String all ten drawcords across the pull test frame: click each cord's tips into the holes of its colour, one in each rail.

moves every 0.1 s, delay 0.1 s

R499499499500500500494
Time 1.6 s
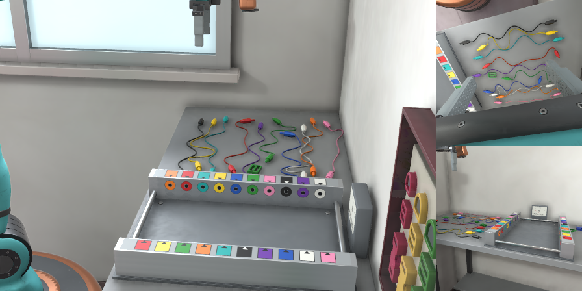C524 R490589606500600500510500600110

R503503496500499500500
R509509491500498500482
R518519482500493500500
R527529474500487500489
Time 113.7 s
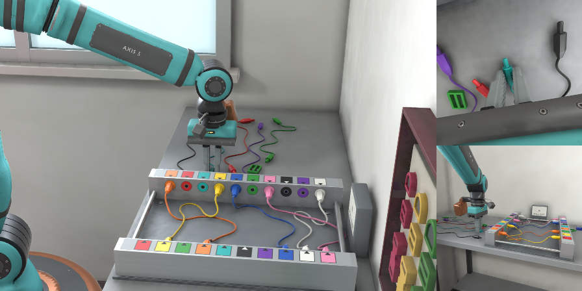C524 R497661568500600500401500511012

R495449493
R489443484
R482446472
R475460458
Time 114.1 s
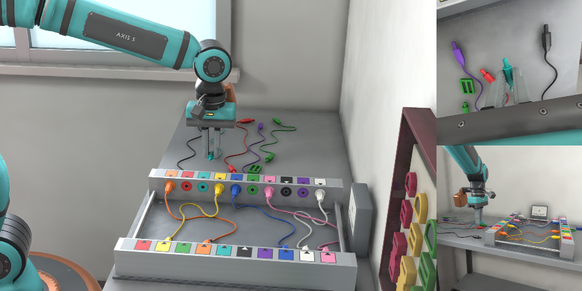C524 R496648566500600500401500511012

R471475447
R474488439
R480495434
R491500432
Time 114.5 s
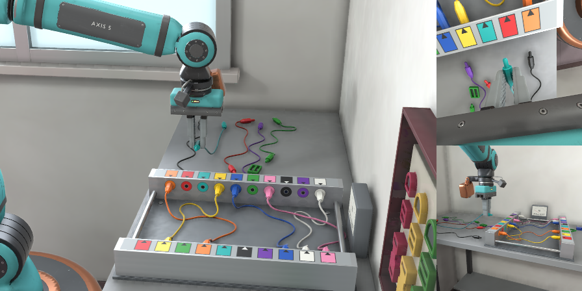C524 R488637551500600501401500510012

R501502431
R513503432
R521504433
R528505435
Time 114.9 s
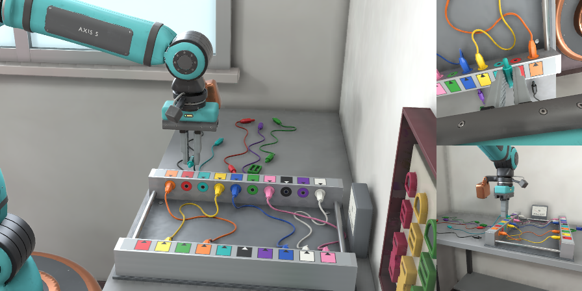C524 R487637529500600501401500510012

R533507437
R535509439
R535512440
R529520441
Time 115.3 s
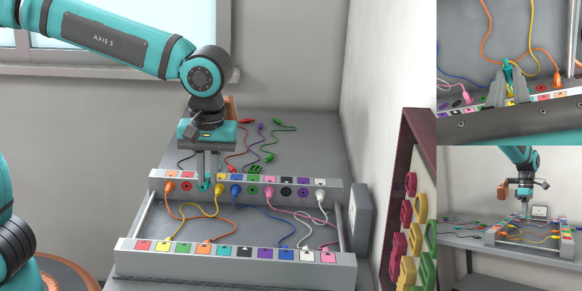C524 R497639509500600501401500511012

R522528443
R511532448
R504530455
R499522466
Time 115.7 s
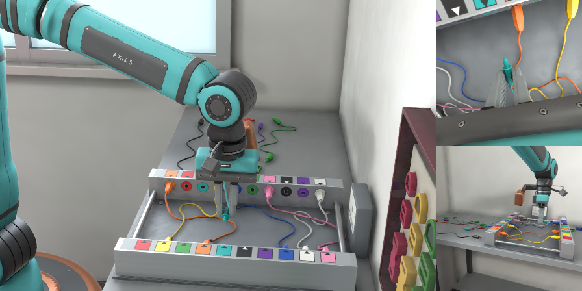C524 R505647490500600501401500511012

R497513476
R498505487
hold
hold
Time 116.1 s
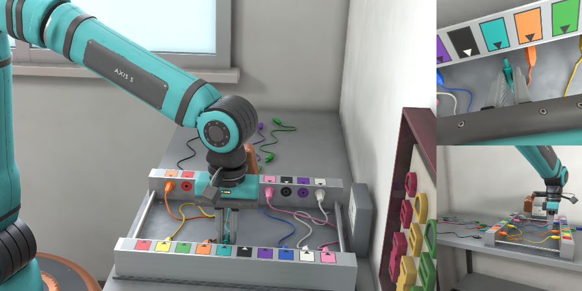C524 R505653481500600500401500511012

hold
R499499501
hold
R499499502
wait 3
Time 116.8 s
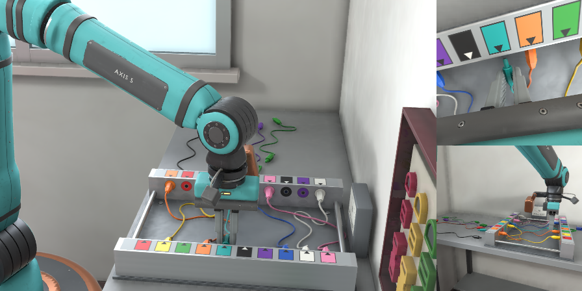C524 R505653480500600500401500511012

hold
R499499500
R499499498
R499499495
R499498494
R499498493
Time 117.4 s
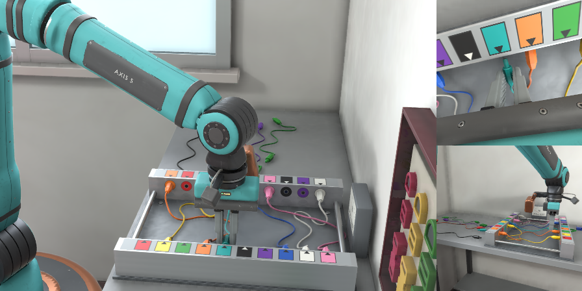C524 R505653480500600500401500510012

R498498493
R498498493
R498499493
R499499493
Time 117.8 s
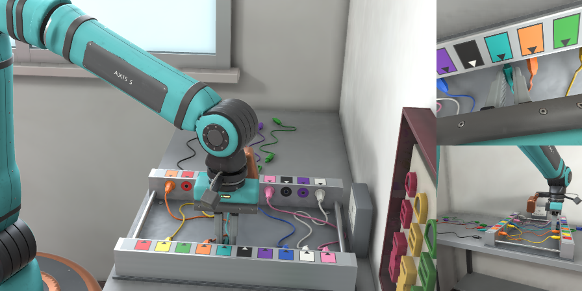C524 R505653477500600500401500511012

R498499492
R498499492
R498499492
R498499491
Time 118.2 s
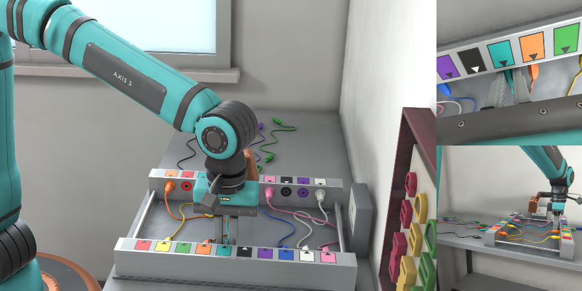C524 R505653475500600501401500510012

R498499491
R499499500500500500500
R499499501499500500500
hold
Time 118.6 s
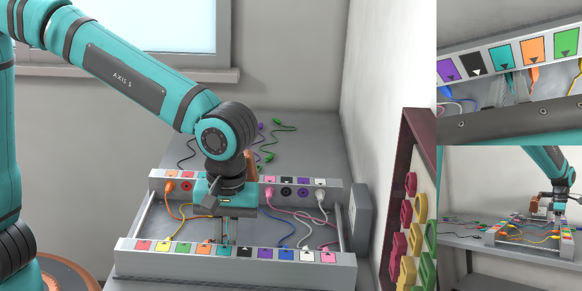C524 R505653475500600501401500510012

R499499500
hold
hold
R499499500500500500500
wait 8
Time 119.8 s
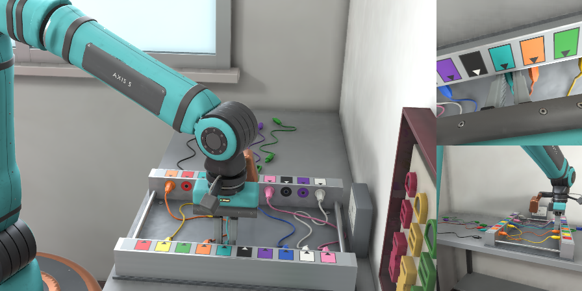C524 R505653475500600501401500510012

R499499501500500500512
hold
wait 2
R500494502
R500485503499500500500
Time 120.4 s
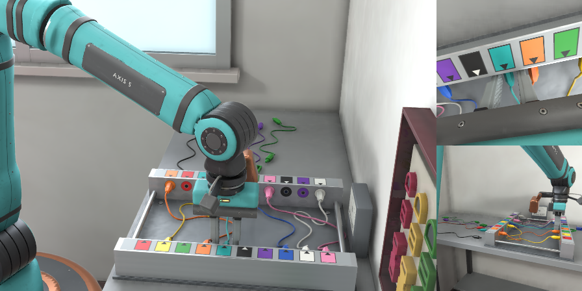C524 R505653475500600501401500510024

R499473511499500500503
R499462524499499500500
R498462540499498500500
R498472555500497500500
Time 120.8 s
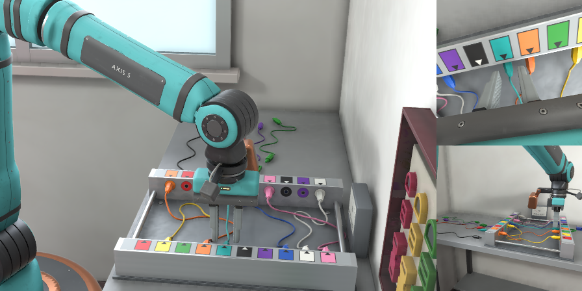C524 R505647477500600500401500510027

R497485565500496500500
R496495570500495500500
R495499572500495500500
R495501573501495500500
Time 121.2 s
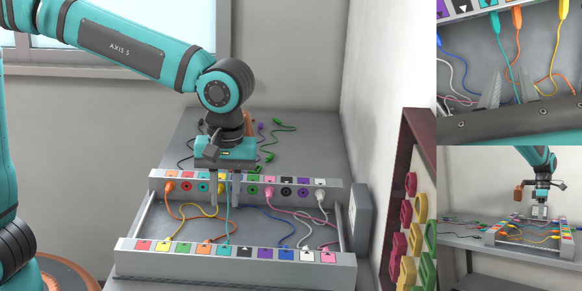C524 R504640496500600499400500506027

R495501573501496500500
R495501573501496500500
R495501573501495500500
R495501573501495500500
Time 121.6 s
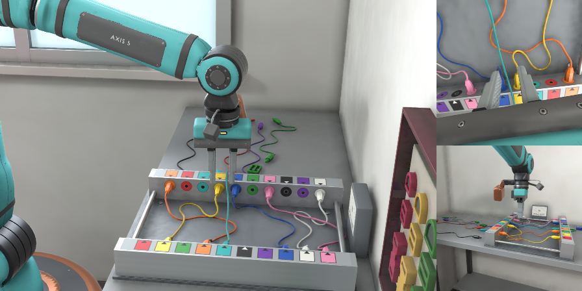C524 R503640519500600499400500501027

R495502573501495500500
R496503572501495500500
R496504572501496500500
R495507572501496500500
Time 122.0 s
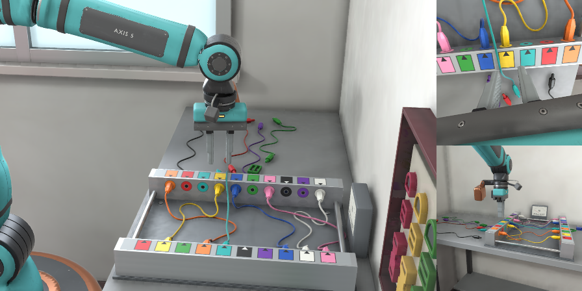C524 R501641543500600499400500495027

R495508566501497500500
R496509553
R498506536
R499504520
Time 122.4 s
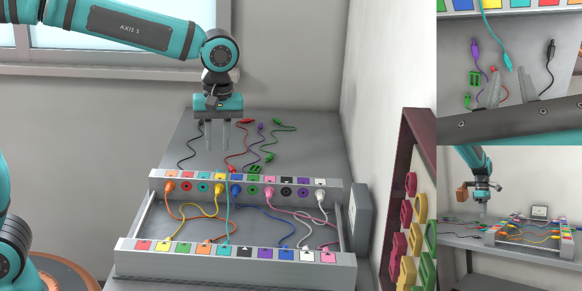C524 R500643564500600499400500492027

hold
hold
hold
hold
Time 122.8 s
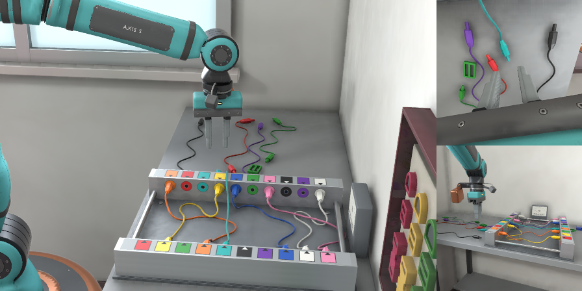C524 R500645569500600500400500492027

hold
hold
R499499498
hold
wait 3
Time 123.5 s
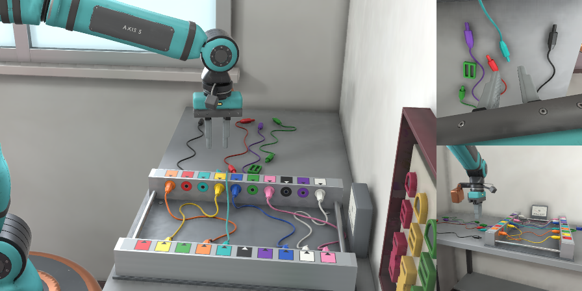C524 R500645569500600500400500492027

R501507493500497500500
R503518487500494500500
R504533483500491500500
R504543484500490500500
R502540489500492499500
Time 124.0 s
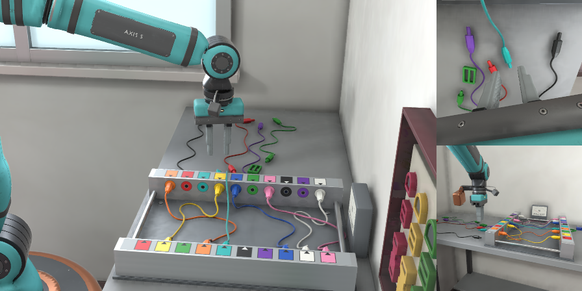C524 R501649566500600500401500486027

R500530494
R499516497
R499507499
hold
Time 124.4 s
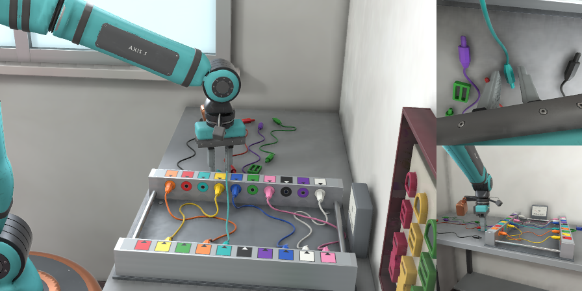C524 R502661563500600500402500480027

R500500500500500500473
hold
hold
hold
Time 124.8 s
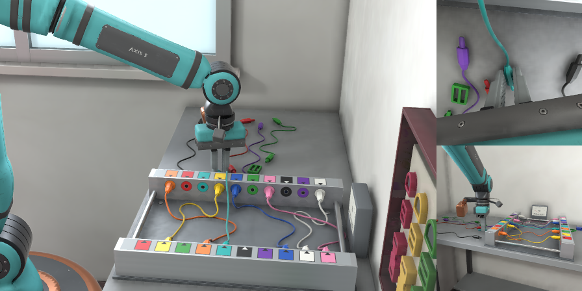C524 R502662563500600500402500479013

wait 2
R499490500
R499478499
R498459498500502500500
R497446493500505500500
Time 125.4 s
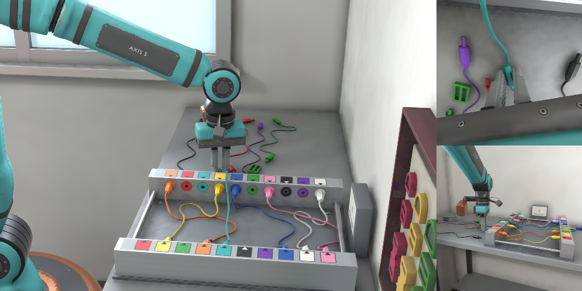C524 R502659563500600500402500479012

R494443479500508500500
R490450463500510500500
R486466447500511500500
R484481436500511500500
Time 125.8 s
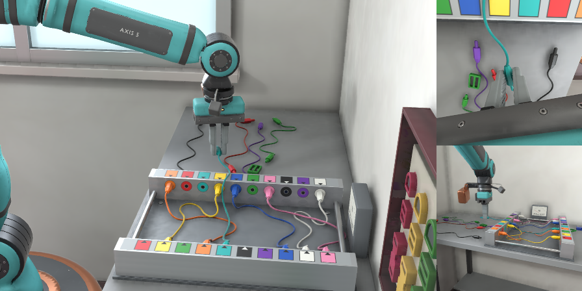C524 R500643558500600500401500486012

R482493431499511500500
R482500430499511501500
R482509434499511500500
R484519441499510500500
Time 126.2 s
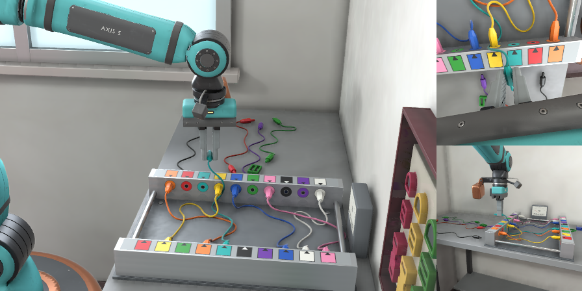C524 R495638537500600501400500499012

R488532459499508500500
R493539479499506500500
R498534497
R500523507
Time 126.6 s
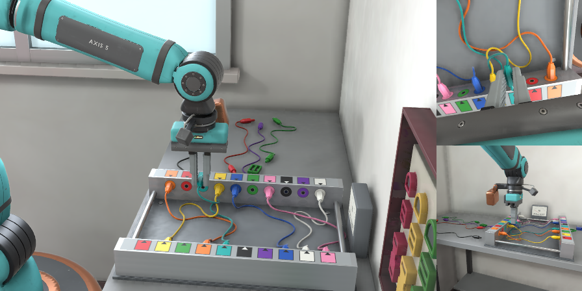C524 R491647522500600501400500509012

R499511508
R499504505500500500500
R499500502
hold
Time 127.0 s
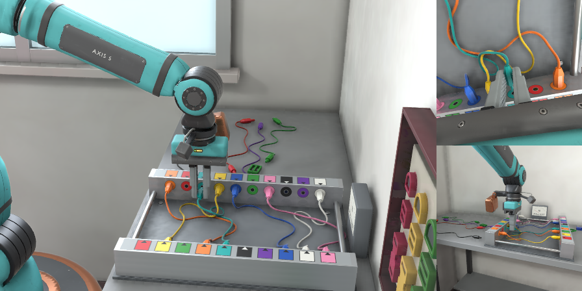C524 R491653524500600500401500510012

hold
hold
R499499501
R499499503
R500499505
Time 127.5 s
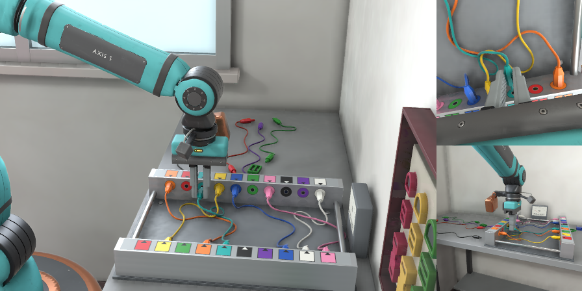C524 R492653524500600500401500510012

R500499507
R500499507
R500499508
R500499508
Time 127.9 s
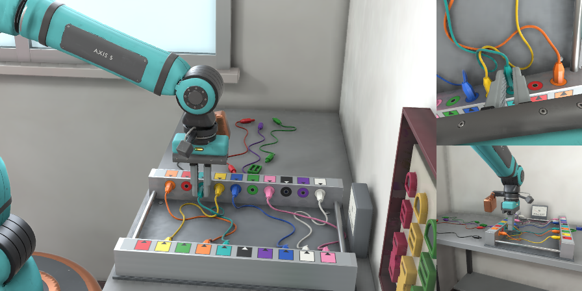C524 R492653526500600500401500510012

R500499508
R500499508
R500499508
R500499510
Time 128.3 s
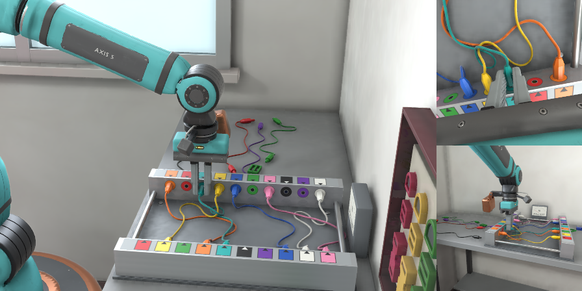C524 R492653528500600500401500510012

R500499510
R500499511
R499499501500500500500
hold
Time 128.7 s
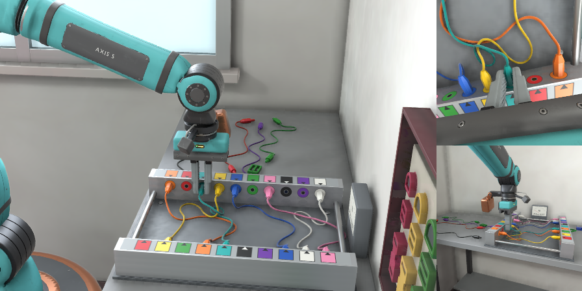C524 R492653529500600499401500510012

R499499500501500500500
hold
hold
hold
R499499501500500500500
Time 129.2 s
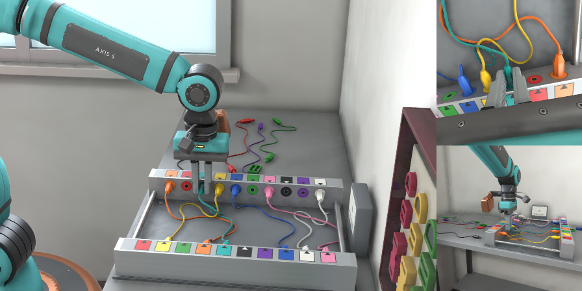C524 R492653529500600499401500510012

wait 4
R499499500
hold
hold
R499499500500500500512
hold
hold
hold
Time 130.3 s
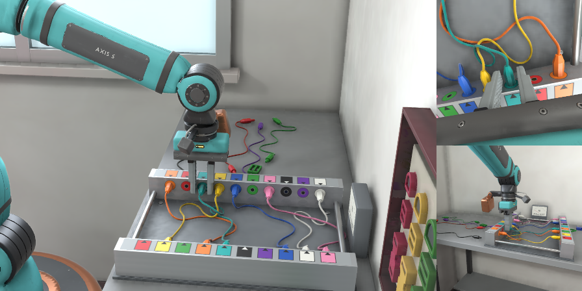C524 R492653528500600499401500510024

hold
R499493499
R499485497501500500503
R501472498501498499500
R504463502501496499500
R509465517500492500500
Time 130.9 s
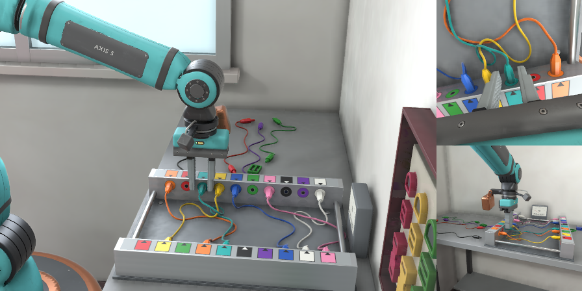C524 R492649528500600500401500510027

R514476535500489500500
R519490551500487500500
R521498560500485500500
R522503563500485500500
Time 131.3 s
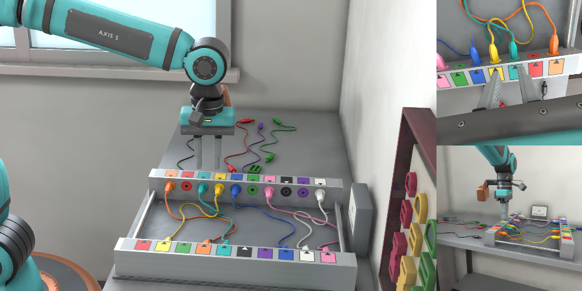C524 R496640536500600500400500500027

R522507564500484500500
R521512563501484500500
R520517561501485500500
R517518552501488500500
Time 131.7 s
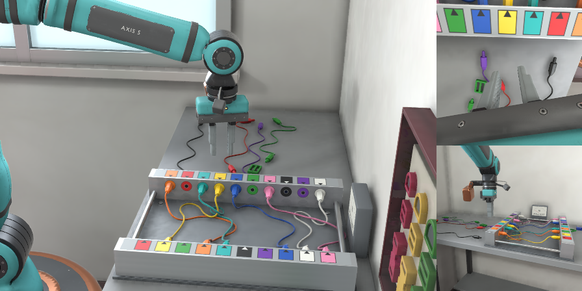C524 R503642557500600499402500482027

R513516541
R507511526
hold
hold
